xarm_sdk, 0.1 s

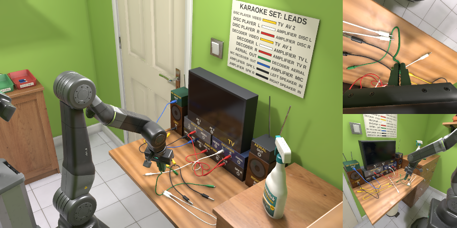R 448 -74 904, 28 10 -95, -32 95 0, 3. Base. Camera -393 -850 1822, 66 57 -49, 65 -76 -1
arm.set_servo_cartesian([447.5, -73.5, 903.8, 179.8, 17.3, -161.1])
arm.set_gripper_position(23)
base.move(0.0, 0.0, 0.0)

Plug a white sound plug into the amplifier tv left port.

arm.set_servo_cartesian([436.0, -61.3, 937.2, 179.9, 21.5, -157.1])
arm.set_gripper_position(3)
base.move(0.2, 0.0, 0.0)
